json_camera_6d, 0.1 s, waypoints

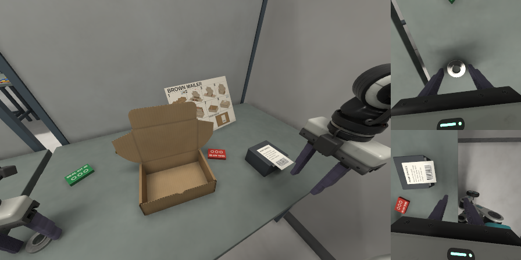R 307 139 362, 0 81 59, 28 57 -77, 50. L -441 305 361, 0 81 59, 95 -19 26, 78. Base. Camera 1276, 0 -81 -59
{"right": {"position": [0.307, 0.139, 0.362], "rotation": [0.959, -0.168, 0.229, 0.284, 0.566, -0.774], "gripper": 0.050}, "left": {"position": [-0.441, 0.305, 0.361], "rotation": [-0.319, -0.557, 0.767, 0.948, -0.189, 0.258], "gripper": 0.078}, "base": [0.000, 0.000, 0.000]}

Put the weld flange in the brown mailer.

{"right": {"position": [0.307, 0.139, 0.362], "rotation": [0.956, -0.176, 0.236, 0.294, 0.566, -0.770], "gripper": 0.050}, "left": {"position": [-0.441, 0.307, 0.363], "rotation": [-0.320, -0.558, 0.765, 0.948, -0.189, 0.257], "gripper": 0.038}, "base": [0.000, 0.000, 0.000]}
